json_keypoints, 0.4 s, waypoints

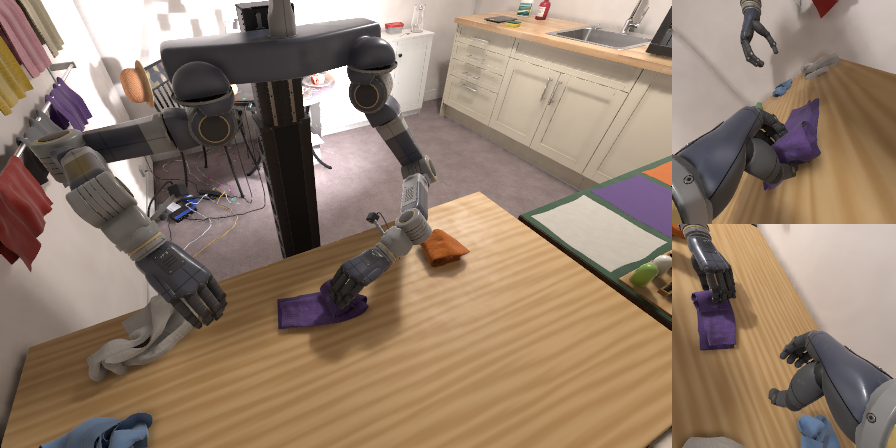R 428 -323 958, 0 0 -100, 81 58 0, 50, tips 15 14 124, 21 79 125, 4 80 125, -13 80 122, -28 82 109. L 427 -41 807, 8 -46 -88, -15 87 -47, 38, tips 15 -20 124, 21 -73 126, 4 -72 126, -13 -72 122, -28 -91 109. Base. Camera 840 -225 1449, -68 29 -67, 41 91 -3
{"right": {"points": [428.0, -323.0, 1077.7, 399.6, -343.3, 957.6, 456.8, -302.3, 957.8], "thumb": [14.5, 14.1, 124.1], "index": [21.0, 79.4, 125.3], "middle": [4.0, 79.5, 125.1], "ring": [-12.6, 79.8, 121.9], "little": [-27.8, 82.0, 109.0]}, "left": {"points": [417.4, 15.0, 913.2, 422.9, -15.5, 793.6, 431.7, -66.0, 821.1], "thumb": [14.6, -19.5, 124.1], "index": [20.8, -73.3, 125.7], "middle": [3.9, -72.0, 125.8], "ring": [-12.8, -72.4, 121.9], "little": [-27.9, -90.6, 108.8]}, "base": [0.0, 0.0, 0.000]}

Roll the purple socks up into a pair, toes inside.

{"right": {"points": [428.0, -323.0, 1077.7, 399.5, -343.3, 957.6, 456.8, -302.2, 957.8], "thumb": [14.6, 13.8, 124.0], "index": [21.0, 78.9, 125.3], "middle": [4.1, 79.8, 125.1], "ring": [-12.5, 80.0, 121.9], "little": [-27.8, 82.2, 108.9]}, "left": {"points": [416.9, 15.7, 907.8, 423.8, -23.3, 792.1, 430.9, -64.2, 816.2], "thumb": [14.7, -24.5, 124.0], "index": [20.8, -66.0, 125.0], "middle": [3.9, -65.9, 124.6], "ring": [-12.8, -66.4, 121.9], "little": [-27.8, -90.6, 108.9]}, "base": [0.0, 0.1, 0.000]}
